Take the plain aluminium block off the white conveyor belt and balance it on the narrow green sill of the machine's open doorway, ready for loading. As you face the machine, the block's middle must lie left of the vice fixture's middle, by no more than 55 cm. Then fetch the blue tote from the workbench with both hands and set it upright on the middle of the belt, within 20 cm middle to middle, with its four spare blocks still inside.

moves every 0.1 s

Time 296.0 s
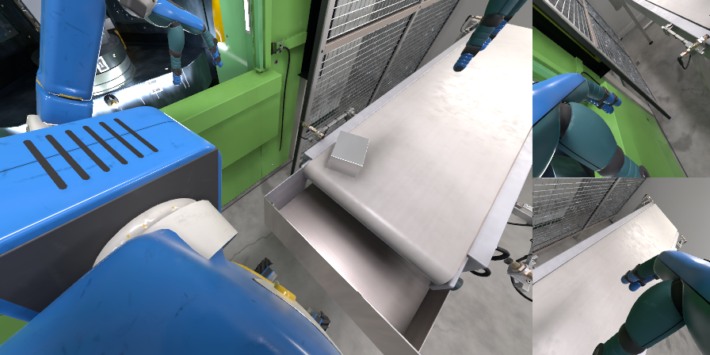C555 R585541341500600500568500574096t515488623i521606624m504606625e602529253 L457561366500600500432500426096t515512623i521394624m504394625e396574318 E543555

R500499498 L500498498
E510493
E536475
E569452
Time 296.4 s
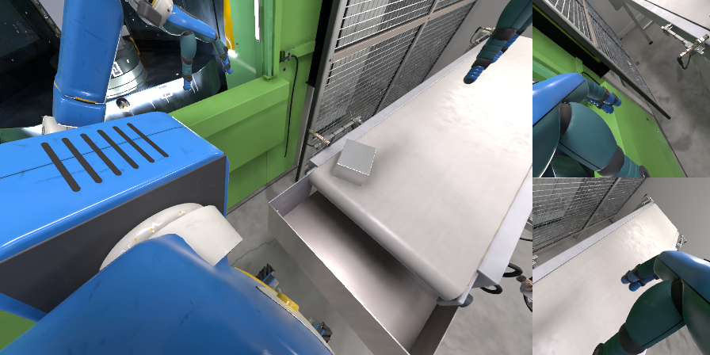C552 R592542334500600500573500569096t515488623i521606624m504606625e603530246 L467562368500600500427500431096t515512623i521394624m504394625e402575324 E547552

E598432
E610423
E600429
E571450
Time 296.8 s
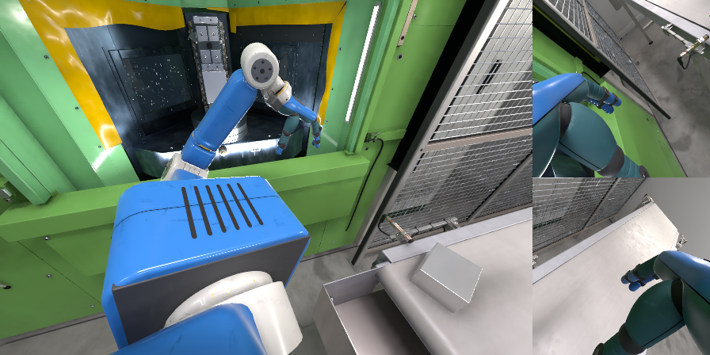C535 R626548284500600500594500533096t515488623i521606624m504606625e600536199 L526568367500600500405500467096t515512623i521394624m504394625e449581354 E571535

hold
hold
hold
hold
hold
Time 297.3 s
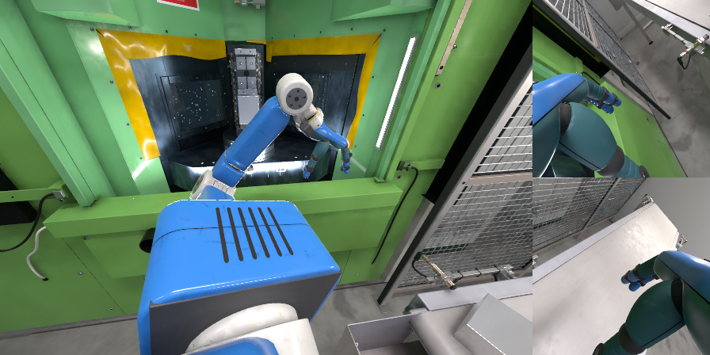C532 R631550271500600500597500524096t515488623i521606624m504606625e596537190 L538569363500600500403500476096t515512623i521394624m504394625e461582358 E576532

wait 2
E494500
E478500
E455500
E429500
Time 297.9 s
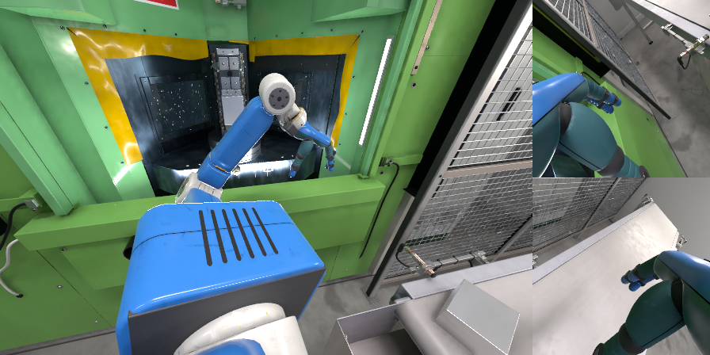C532 R626550285500600500594500534096t515488623i521606624m504606625e600537200 L524569367500600500406500466096t515512623i521394624m504394625e448582353 E570532

E404500
E380500
E359500
E341500
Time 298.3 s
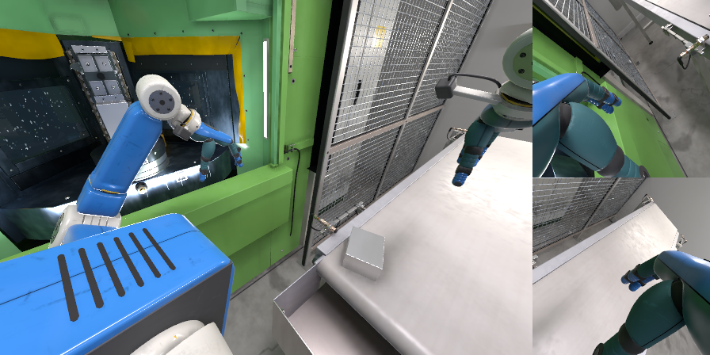C532 R584550339500600500567500574096t515488623i521606624m504606625e602537252 L456569363500600500433500426096t515512623i521394624m504394625e395582315 E542532

R500498498 E327500
E318500
E313500
E314500
